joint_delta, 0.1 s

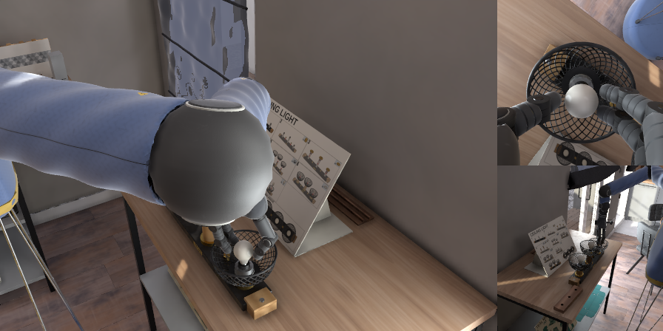R joints 104 65 -121 126 -72 -6 29, 563 -396 135, 1 0 -100, -50 87 -1, 47, tips 0 -36 176, 15 34 178, -15 34 178. Torso joints 829. Base. Camera 179 -1085 877, 42 72 -55, 86 -51 -2

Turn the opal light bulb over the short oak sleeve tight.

R528504507512478524510516t500492500i500508500m500508500 T502
